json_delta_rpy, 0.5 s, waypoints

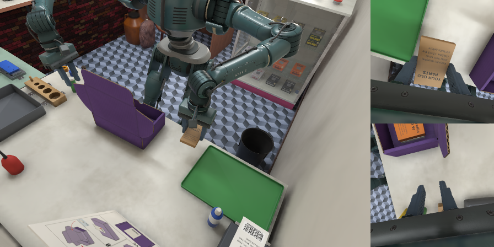R 522 -172 958, 2 25 -97, 100 -3 1, 29. L 484 317 910, 2 0 -100, 1 -100 0, 56. Base. Camera 949 467 1495, -62 -25 -74, -45 89 8

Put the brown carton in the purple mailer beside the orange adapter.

{"right": {"position": {"x": 0.1, "y": 0.0, "z": -0.2}}, "left": {"position": {"x": 4.7, "y": -205.1, "z": -7.2}, "rotation": {"roll": -0.4, "pitch": 0.3, "yaw": -2.3}, "grip": 0.42}}
